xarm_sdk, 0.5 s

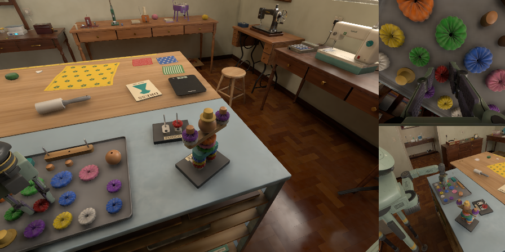R 633 203 876, 0 0 -100, 50 -87 0, 32. Base. Camera 231 -41 1338, 67 -37 -64, -48 -88 0
arm.set_servo_cartesian([632.5, 202.9, 876.3, -180.0, -0.1, 29.7])
arm.set_gripper_position(230)
base.move(0.0, 0.0, 0.0)

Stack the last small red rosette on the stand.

arm.set_servo_cartesian([633.7, 130.7, 948.5, -180.1, -0.1, 33.1])
arm.set_gripper_position(180)
